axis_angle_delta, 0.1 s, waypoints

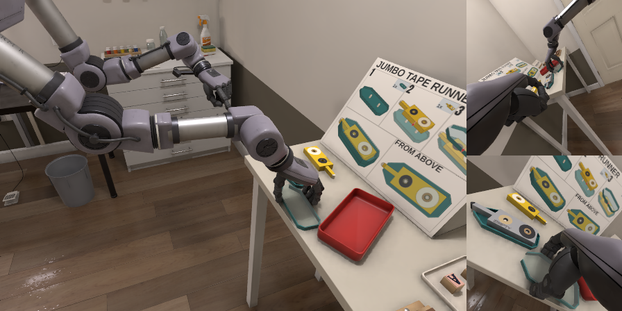R 658 -233 15, 0 0 -100, 100 8 0, 62, tips 15 7 124, 24 84 125, 5 84 126, -14 83 122, -34 77 110. L 539 136 84, 18 -29 -94, -49 80 -34, 0, tips 33 -78 94, 26 -110 122, 5 -40 64, -11 -37 59, -27 -36 54. Base. Camera 390 -730 518, 18 80 -58, 98 -22 0

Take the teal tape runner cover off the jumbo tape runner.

right rotation: -0.24 0.14 0.96 0.9; gripper: 7.7; thumb: 0.0 -0.7 0.0; index: 0.1 1.0 0.0; middle: 0.0 1.0 0.0; ring: -0.1 1.1 0.0; little: -0.3 1.4 -0.1
left position: 0.0 0.0 0.0; thumb: 0.0 0.0 0.0; index: 0.0 0.0 0.0; middle: 0.0 0.0 0.0; ring: 0.0 0.0 0.0; little: 0.0 0.0 0.0
base: 0.0 0.0 0.0
